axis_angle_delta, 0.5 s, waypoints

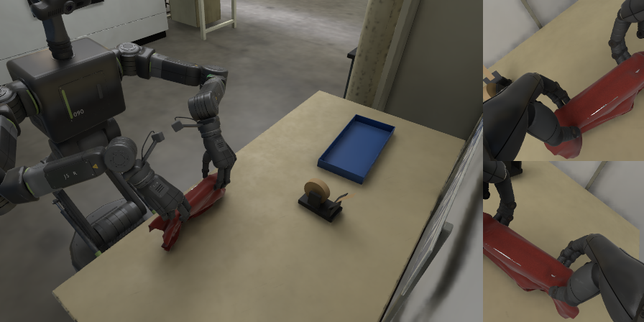R 601 -83 921, -10 17 -98, 99 13 -8, 39, tips 16 15 125, 24 70 125, 8 69 127, -10 43 56, -22 42 51. L 601 67 921, -10 -17 -98, -99 14 8, 39, tips 18 -12 125, 24 -67 126, 7 -65 127, -10 -43 56, -22 -42 51. Base. Camera 1103 -429 1592, -48 60 -64, 78 63 0

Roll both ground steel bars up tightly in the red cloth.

right position: 5.2 0.0 -2.4; rotation: -0.01 -1.00 0.01 18.2; gripper: 2.4; thumb: 0.4 4.7 -1.7; index: -0.2 -2.0 -0.6; middle: -0.2 -2.4 -1.0; ring: 0.0 -0.1 0.0; little: 0.1 -0.1 0.1
left position: 5.2 0.0 -2.3; rotation: -0.02 -1.00 -0.02 18.1; gripper: 2.4; thumb: 0.2 -5.0 -1.7; index: -0.3 2.3 -0.8; middle: -0.2 2.3 -1.1; ring: 0.0 0.0 0.0; little: 0.1 0.1 0.1
base: 0.0 0.1 0.0
